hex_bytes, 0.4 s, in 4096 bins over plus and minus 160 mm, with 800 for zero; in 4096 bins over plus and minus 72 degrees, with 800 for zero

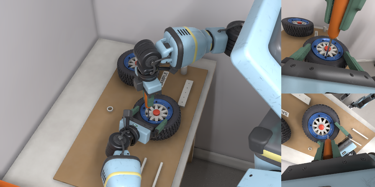R -7 890 784, -1 100 -1, 40 0 -92, 22. L -3 980 786, 52 27 81, 84 0 -54, 110. Base. Camera 1078, -3 74 68, 100 4 0

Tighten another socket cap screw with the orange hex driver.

7F980A8017FF7FFD6BE2580080080080080080000F800800800
